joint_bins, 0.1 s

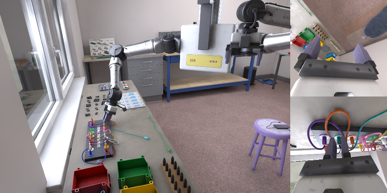R joints 66 75 -112 100 34 -40 88, 429 -523 51, 41 -21 -89, 45 89 0, 16. L joints 107 51 -83 117 109 -103 69, 430 221 483, 0 0 -100, 0 100 0, 94. Torso joints 356. Base. Camera 1225 250 634, -80 -47 -37, -49 87 -4

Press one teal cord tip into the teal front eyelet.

128 128 128 128 128 128 128 42 128 128 128 128 128 128 128 255 128 128 128 128
